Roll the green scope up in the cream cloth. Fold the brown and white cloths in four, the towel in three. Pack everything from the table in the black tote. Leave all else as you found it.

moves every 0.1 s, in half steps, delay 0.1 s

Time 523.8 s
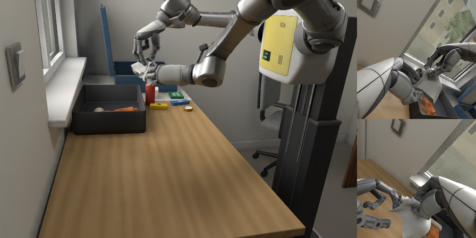C521 R477549521501600500405501468002t517543633i526561635m508561635r489547560e501512619 L489558514467531589594502534026t515471634i526428635m507428635r489456571e565483430

Rt502524489
Rt502524489
Rt502524489
Rt502524489 Li500499500
Rt502524489 L500498500t500498500i500502500m500501500
Rt502524489 L498496500t500495499i500501500
Rt502524489 L496496502t501488497i499504499m500505498r500500497
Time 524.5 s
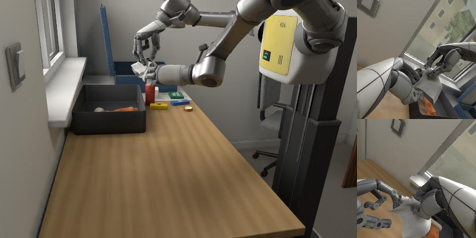C521 R477549521501600500405501468002t517543633i526561635m508561635r489547560e501512619 L489558514467531589594502534025t515470634i526428635m507429635r489456571e565483430

Rt502524489 L496496502t500498500i500501500m500502500r501500500
Rt502524489 L496496502t500500501i500502501m500503501r500500501
Rt502524489 L496496502t500501502i501502501
Rt502524489 L498496502500500498500i500504501m500503501
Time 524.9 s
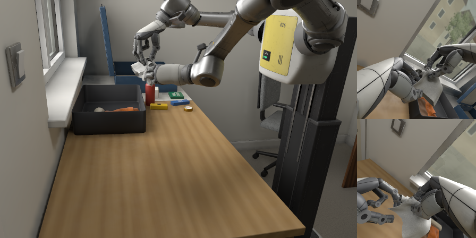C521 R477549521501600500405501468002t517543633i526561635m508561635r489547560e501512619 L488558514467531589594502534017t516465634i525431635m507432635r489456571e565483430

Rt502524489 Lt500497499i500502499m500502499
Rt502524489 Lt501489497i499506498m500506498r500500497
Rt502524489 Lt500501500i500501500m500501500r501500500
Rt502524489 Lm500499501r500500501
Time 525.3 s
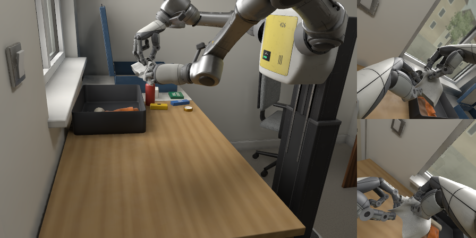C521 R477549521501600500405501468002t517543633i526561635m508561635r489547560e501512619 L487558514468531589594501534005t517458633i525436634m507437634r489456570e565482430

Rt502524489
Rt502524489 Lt500499500i500502500m500502500
Rt502524489 Lt501496500i500505500m500505500
Rt502524489 Li500505500
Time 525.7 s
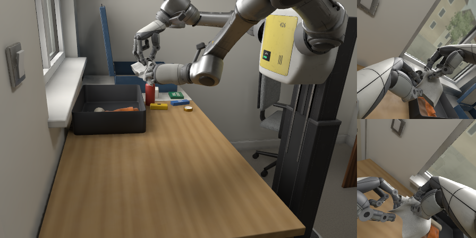C521 R477549521501600500405501468002t517543633i526561635m508561635r489547560e501512619 L487558514468531589594501534010t516462634i525436635m507437635r489456572e565482430

Rt502524489 Lt501497500i500505500m500505500
Rt502524489 Lt501497500i500505500m500505500
Rt502524489 Lt500497500i500506500m500505500
Rt502524489 Lt501497500i500506499m500505500
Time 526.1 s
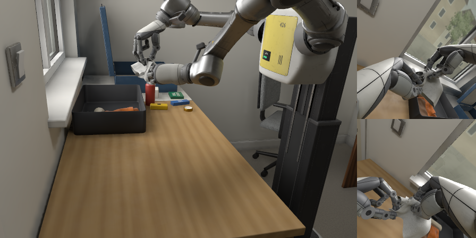C521 R477549521501600500405501468002t517543633i526561635m508561635r489547560e501512619 L487558514468531589594501534000t517459634i526442636m507443635r489456572e565482430

Rt502524489 L502498502t501496500i500507498m500505500
Rt502524489 Lt501494500
Rt502524489 Lt501493500
Rt502524489 Lt501488496i497505498m499507496r500500499
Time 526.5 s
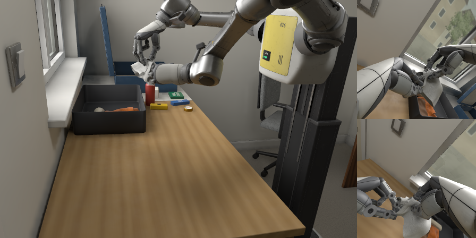C521 R477549521501600500405501468002t517543633i526561635m508561635r489547560e501512619 L487558514468531589594501534000t517459636i527446636m507446637r489456572e565482430

Rt502524489 Lt503477491i495511496m499513493r500500497
Rt502524489 Lt504468485i494516493m498517490
Rt502524489 Lt504469486i495517493r500500497
Rt502524489 Lt504469486r500500497
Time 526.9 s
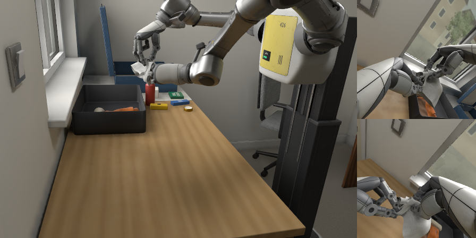C521 R477549521501600500405501468002t517543633i526561635m508561635r489547560e501512619 L487557514467531589594501534000t517456635i525445636m508448636r489456569e565482430

Rt502524489 Lt504470486r500500497
Rt502524489 Lt504469486r500500497
Rt502524489 Lt504469486r500499497
Rt502524489 Lt504469486r500499497
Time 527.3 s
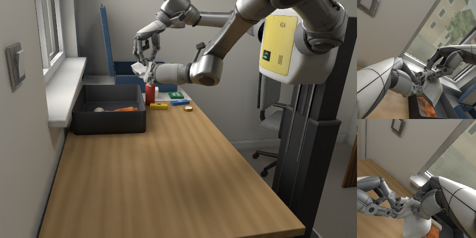C521 R477549521501600500405501468002t517543633i526561635m508561635r489547560e501512619 L487557514467531589594501534000t517456635i520445636m506450635r489456565e565482430

Rt502524489 Lt504469486r500499497
Rt502524489 Lt504469486
Rt502524489 Lt504469486r500499498
Rt502524489 Lt504469486
Rt502524489 Lt504469486r500499499
Rt502524489 Lt504469486
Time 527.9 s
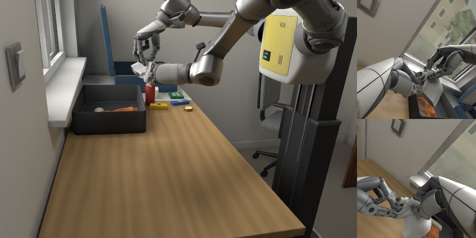C521 R477549521501600500405501468002t517543633i526561635m508561635r489547560e501512619 L487557514467531589594501534000t517456635i520445636m506450635r489454560e565482430

Rt502524489 Lt504469486
Rt502522491i497486495m498488494r500499500 Lt504469486
R502494502t501513495i498492497m499494496r500498504 Lt504469486
Rt499500500i499500499m499501499r500497508 Lt504469486
R502492504t499492501i500506500m500507501r500500508 Lt504469486
Rt499495501i500504500m500504501r500499506 Lt504469486
R502494504t499493501i501506501m500505501r500499504 Lt504469486
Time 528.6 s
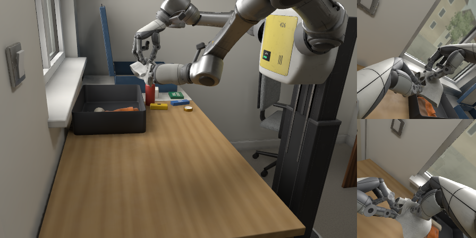C521 R477548522501600500405501468010t516538634i525564635m507565635r489545568e501512619 L487558514468531589594501534000t517456635i520445636m506450635r489454560e565482430

R502496502500500502500t500497500i500502500m500502500 Lt504469486
R502494502t499495500i500505500m500505500 Lt504469486
Rt499494500i500506500m500507500 Lt504469485
Lt504469486
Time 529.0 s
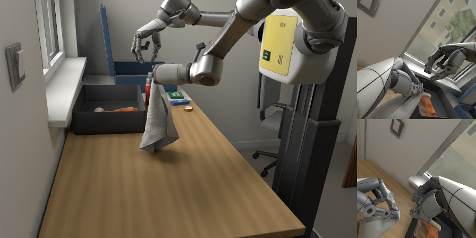C521 R477547522500600500405500468021t515532634i525569636m507569635r489543571e501511619 L487558514468531589594501534000t517456635i520445636m506450635r489454560e565482430

R502498502i500503500m500503500 Lt504469486
Lt504469486
Lt504469486
Lt504469486
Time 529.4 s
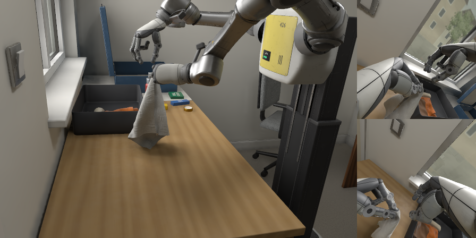C521 R477547522500600500405500468029t515528634i526573636m507574636r489543571e501511619 L487558514468531589594501534000t517457635i520445636m506450635r489454560e565482430

R502496504498500500500 Lt504469486
R501492508496500500500 L502498496498504496500t504469486
R499486514494500497500t500499500i500501500m500501500 L503498490499508492500t504469486e508492497
R498480518490500497500t500498500i500502500m500502500 L506496484499510488500t504469486
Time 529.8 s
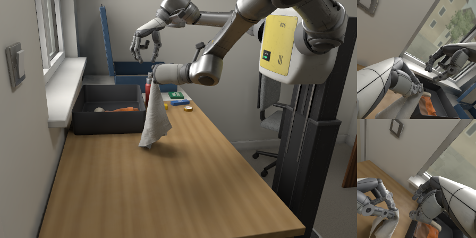C521 R477546523500600499405500468029t515528634i526574636m507574636r489543571e501511620 L487558513470532590595500532000t517457635i520445636m506450635r489454560e565482430

R496476522488500497500t500499500i500501500m500501500 L508496483497512486500t504469486
R495478526486498495500t499496500i500503500m500503500 L506494480497514486500t504469486
R493480527486500495500t500499500i500501500m500501500 L504494480496516483500t504469486
R493488527484500494500t499496500i500504500m500504500 L504496478494516483500t504469486
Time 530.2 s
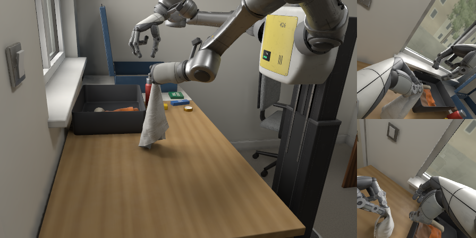C521 R476542527503599490405500468035t514525634i526576636m507576636r489543572e502512627 L489557509481535592597490524000t517456635i520445636m506450635r489454560e570480427

R493496527484500494500 L504494478491516485500t504469486
R495502530484500494500e510514545 L504492478491516487500t504469486
R495504530484500496500 L504492480489516489500t504469486
R493506529484502496500 L506492480487516491500t504469486
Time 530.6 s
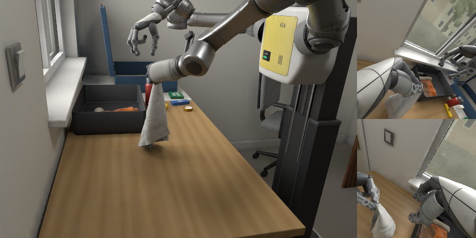C521 R474542532507598479405500468041t514522634i526579636m507580636r489543572e504514636 L490557504496542591597481513000t517456635i520445636m506450635r489454560e575480423

R493508529484502494500 L504488482487516493500t504469486
R493510527484502494500 L502488484485516492500t504469486
R493512527484500494500 L500488484483516492500t504469486
R495512528484500494500 L499486486482514494500t504469486
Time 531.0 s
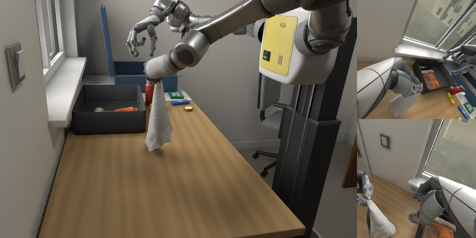C521 R472544537510594469405500469041t514522634i526579636m507580636r489543572e507519645 L490555500509551586597476504000t517457635i520445636m506450635r489454560e579483420

R495514526484502494500 L499484488482514496500t504469486
R496514524484502496500 L499482490482514496500t504469486
R496516520484502496500 L499482490482514496500t504469486
R498516518484502496500 L499482490480512496500t504469486
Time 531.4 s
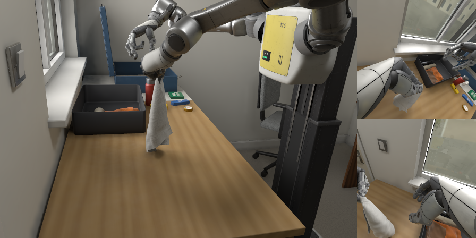C521 R471547541513590458405500470041t514522634i526579636m507580636r489543572e511524653 L490553497519560577596472498000t517457635i520445636m506450635r489454560e579483420

R501516514486502495500 L499482490480512496500t504469486
R501516510486502495500 L497480490478510498500t504469486
R501516506484502496500 L497478490478508500500t504469486
R504520504484502496500 L497476492478506502500t504469486
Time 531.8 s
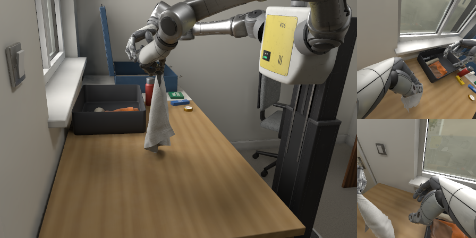C521 R470550543516585449404500471041t514522634i526579636m507580636r489543572e514530659 L490550494526570566595470495000t517457635i520445636m506450635r489454560e578479422

R506522503484502494500 L499476492478506502500t504469486
R504522502484502494500 L501474492478504502500t504469486e491462525
R504524502484502496500 L499472492478502504500t504469486e495458526
R506528503484502496500 L499470494477500506500t504469486e500458524
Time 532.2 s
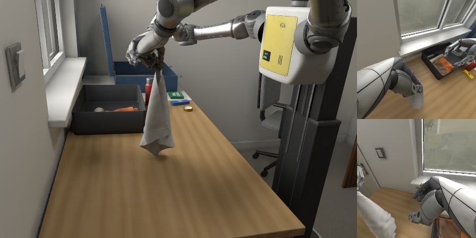C521 R471554543518578440404500472041t514522634i526579636m507580636r489543572e517537662 L489545491527580554595470496000t517457635i520445636m506450634r489454560e577472426

R506528503484504496500 L501470494477498508500t504469486e500462522
R506530505484504496500 L501468494477496508500t504469486
R506530505484502496500 L500468496477496508500t504469486
R506534503484502496500 L500470496479496510500t504469486i501518493
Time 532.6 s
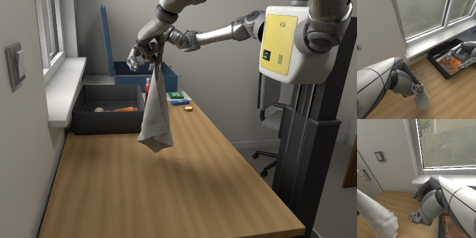C521 R472560544518570431403500474041t514522634i526579636m507580636r489543572e522545664 L488540489522589540597475503000t517457635i520445636m506451634r489454560e579463430

R506534503484504496500 L500470496479496510500t504469486
R506536503484504496500 L500468496481494510500t504469486
R508534503484504496500 L500470498481494510500t504469486
R508532503488502497500 L500474500483494510500t504469486
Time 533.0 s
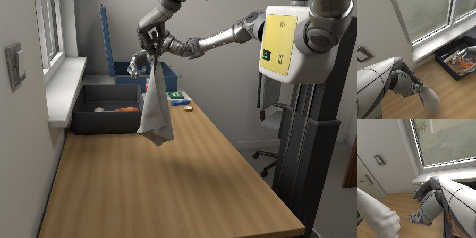C521 R472568544519561423403500477041t514522634i526579636m507580636r489543572e529557666 L487533488513596526598484510000t517457635i525447635m506451634r489454560e581454435

R506526503490502497500 L502478500487494509500t504469486
R504518500492502499500 L502484500491496507500t504469486
R504512500494502499500 L502488498493496505500t504469486
L502494498t504469486e495492512
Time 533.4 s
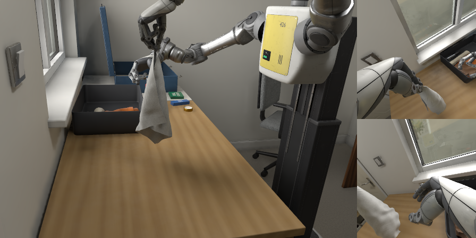C521 R473572544518556419403500478041t514522634i526579636m507580636r489543572e532562666 L487530488508598520598489514000t517456635i525447635m507451634r489454560e582452437

Lt504469486
Lt504469486
Lt504469486
Lt504469486
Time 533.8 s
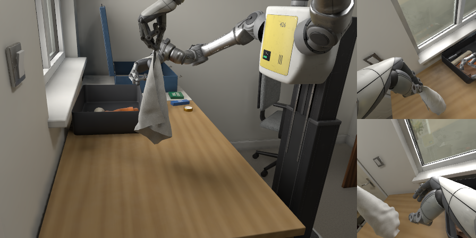C521 R473573544518556419402500478041t514522634i526579636m507580636r489543572e533563666 L487530487507598519598490515000t517456635i525447635m507451634r489454560e583450438

Lt504469486
R502498496 L504498498t504469486
Lt504469486
Lt504469486
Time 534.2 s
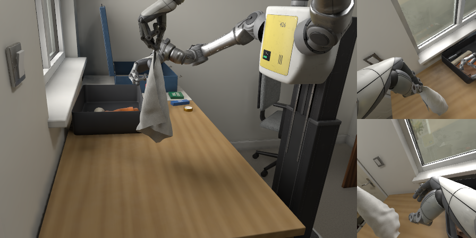C521 R473573544518556419402500478041t514522634i526579636m507580636r489543572e533563666 L487530487507598519598490515000t517456635i525447635m507451634r489454560e583450438

L502498498t504469486
Lt504469486
Lt504469486
Lt504469486
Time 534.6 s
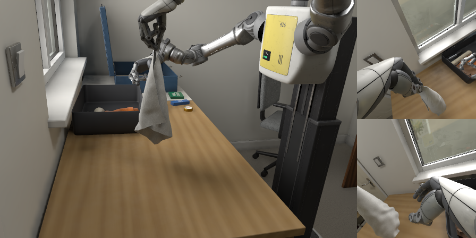C521 R473573544518556419402500478041t514522634i526579636m507580636r489543572e533563666 L487530487507598519598490515000t517456635i525447635m507451634r489454560e583450438

Lt504469486
Lt504469486
Lt504469486
Lt504469486
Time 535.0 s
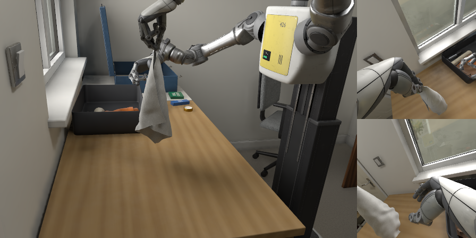C521 R473573544518556419402500478041t514522634i526579636m507580636r489543572e533563666 L487530487507598519598490515000t517456635i525447635m507451634r489454560e583450438

Lt504469486
Lt504469486
Lt504469486
Lt504469486
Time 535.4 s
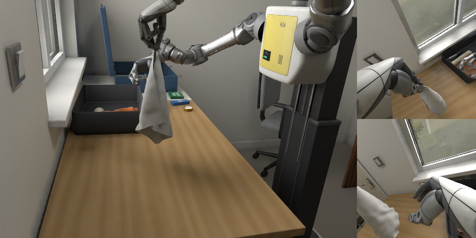C521 R473573544518556419402500478041t514522634i526579636m507580636r489543572e533563666 L487530487507598519598490515000t517456635i525447635m507451634r489454560e583450438

Lt504469486
Lt504469486
Lt504469486
Lt504469486
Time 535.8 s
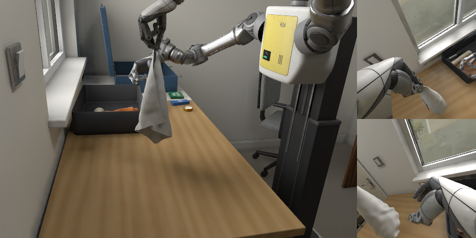C521 R473573544518556419402500478041t514522634i526579636m507580636r489543572e533563666 L487530487507598519598490515000t517456635i525447635m507451634r489454560e583450438

Lt504469486
L502498500498498500500t504469486
L502498500496494500500t504469486
L502498500494488501500t504469486
L500498500492484501500t504469486
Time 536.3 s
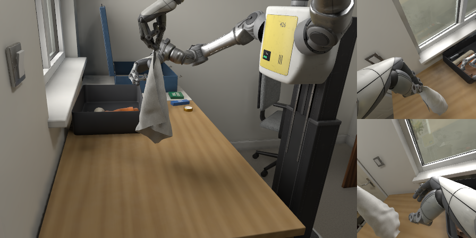C521 R473573544518556419402500478041t514522634i526579636m507580636r489543572e533563666 L486530487507598517598490518000t517456635i525447635m507451634r489454560e582450438

L500498500492480501500t504469486
L498498500492480499500t504469486
L498496500492480499500t504469486
L498496500490480499500t504469486
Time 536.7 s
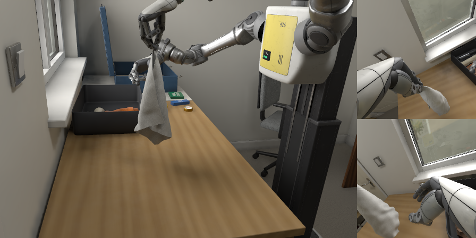C521 R473573544518556419402500478041t514522634i526579636m507580636r489543572e533563666 L486530487505599513595491531000t517456635i525447635m507451634r489454560e581448442

L500496500490478499500t504469486
L500496500492478499500t504469486
L498496500492478499500t504469486e480486538
L498498500492478499500t504469486
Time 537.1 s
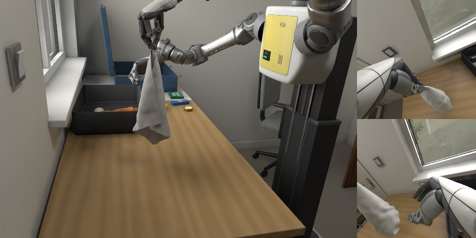C521 R473573544518556419402500478041t514522634i526579636m507580636r489543572e533563666 L485529486504600508588493546000t517456635i525447635m507451634r489454560e578445447

L498498500490478497500t504469486
L498496500492478497500t504469486
L498496500492480497500t504469486
L498498500492480497500t504469486
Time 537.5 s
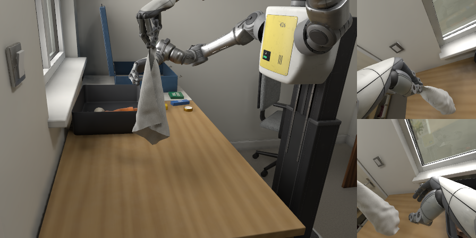C521 R473573544518556419402500478041t514522634i526579636m507580636r489543572e533563666 L484529486505600503580494560000t517456635i525447635m507451634r489454560e574442455

L498498498492478495500t504469486
L498496498492478495500t504469486
L498496500492478495500t504469486
L498498500492478495500t504469486
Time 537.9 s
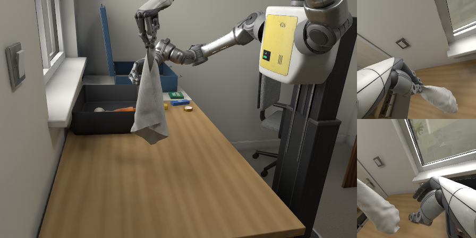C521 R473573544518556419402500478041t514522634i526579636m507580636r489543572e533563666 L483529486508600499570495572000t517457635i525447635m507451634r489454560e570441462

L496498498494478495500t504469486m498512493e474502540
L496498498494480495500t504469486
L498496498494480495500t504469486
L498498498492478495500t504469486
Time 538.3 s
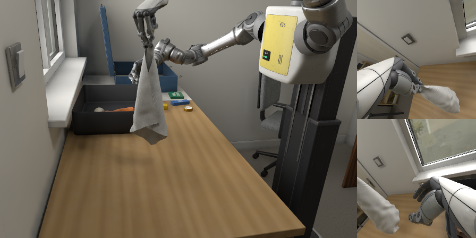C521 R473573544518556419402500478041t514522634i526579636m507580636r489543572e533563666 L482528486512599496556496583000t517457635i525447635m507450635r489454560e565441471

L498496498494478495500t504469486
L496496498494478495500t504469486
L496496498495478493500t504469486
L498498498495478493500t504469486
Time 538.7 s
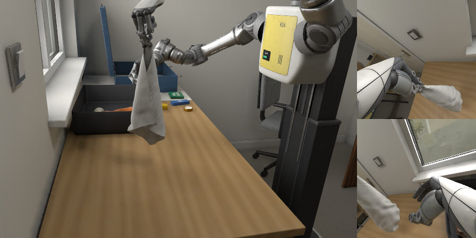C521 R473573544518556419402500478041t514522634i526579636m507580636r489543572e533563666 L481528485516599494544498590000t517457635i525447635m507450635r489454560e562442475

L498498498495478493500t504469486
L498498496495478493500t504469486
L498496496494480495500t504469486
L498496496496482496500t504469486
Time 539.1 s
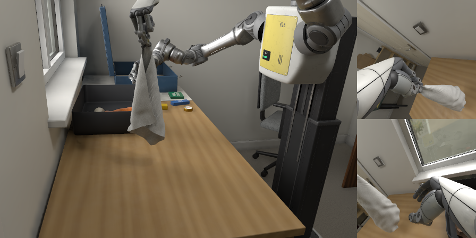C521 R473573544518556419402500478041t514522634i526579636m507580636r489543572e533563666 L480528485522597494530499596000t517457635i525447635m507450635r489454560e557446481

L500498496498486496500t504469486
L500498496498490496500t504469486
L502498498498494498500t504469486
Lt504469486
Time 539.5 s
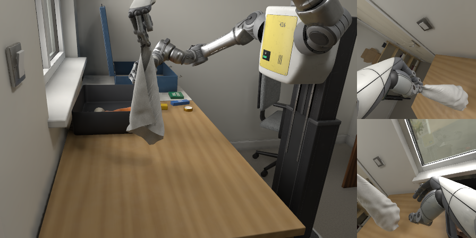C521 R473573544518556419402500478041t514522634i526579636m507580636r489543572e533563666 L479528485525597495521500598000t517457635i525447635m507450635r489454560e554448484

Lt504469486
Lt504469486
Lt504469486
Lt504469486
Lt504469486
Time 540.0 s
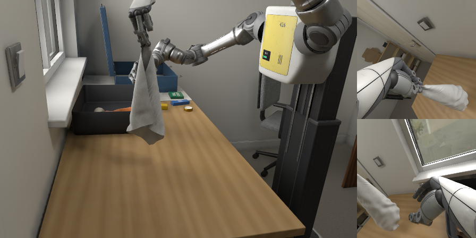C521 R473573544518556419402500478041t514522634i526579636m507580636r489543572e533563666 L479527485525597494520500598000t517457635i525447635m507450635r489454560e553449484

L502498496t504469486
Lt504469486
Lt504469486
Lt504469486
Lt504469486
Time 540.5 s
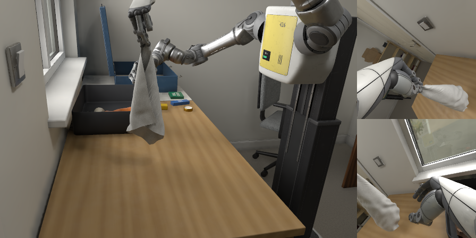C521 R473573544518556419402500478041t514522634i526579636m507580636r489543572e533563666 L479527485525597494520500598000t517457635i525447635m507450635r489454560e553449484

Lt504469486
Lt504469486
Lt504469486
Lt504469486
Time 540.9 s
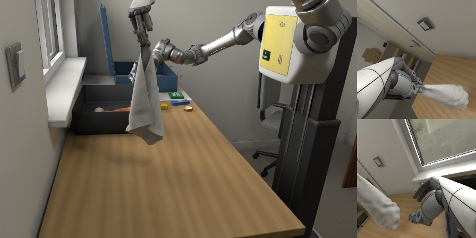C521 R473573544518556419402500478041t514522634i526579636m507580636r489543572e533563666 L479527485525597494520500598000t517457635i525447635m507450635r489454560e553449484

Lt504469486
Lt504469486
Lt504469486
Lt504469486
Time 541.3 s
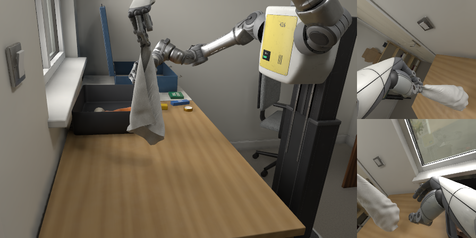C521 R473573544518556419402500478041t514522634i526579636m507580636r489543572e533563666 L479527485525597494520500598000t517457635i525447635m507450635r489454560e553449484

Lt504469486
Lt504469486
L504498498502502504500t504469486
L504498498501506508500t504469486
L506498497503510510500t504469486e509500467
L508498497505512513500t504469486
